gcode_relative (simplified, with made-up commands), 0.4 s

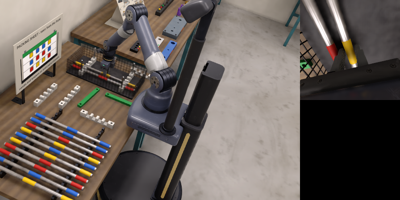R 463 -218 833, 1 0 -100, 1 -100 0, 27. Base. Camera -166 1386 2137, 14 -76 -64, -91 -35 21

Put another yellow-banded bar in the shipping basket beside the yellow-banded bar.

G91 G1 X0.4 Y2.5 Z30.0
